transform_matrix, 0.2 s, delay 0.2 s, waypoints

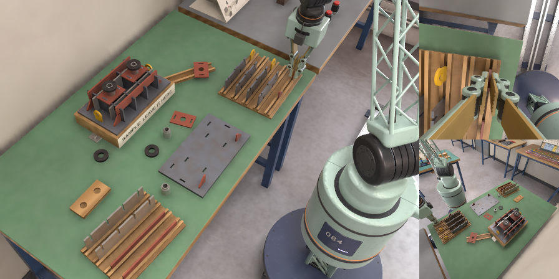R -308 -407 867, 0 0 -100, -1 100 0, 4. Base. Camera 878 -60 2001, -52 -31 -80, -54 84 3
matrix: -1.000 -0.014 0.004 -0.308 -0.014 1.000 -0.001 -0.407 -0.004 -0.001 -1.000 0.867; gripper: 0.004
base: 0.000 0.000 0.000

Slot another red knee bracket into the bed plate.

matrix: -1.000 -0.014 0.004 -0.308 -0.014 1.000 -0.001 -0.407 -0.004 -0.001 -1.000 0.907; gripper: 0.000
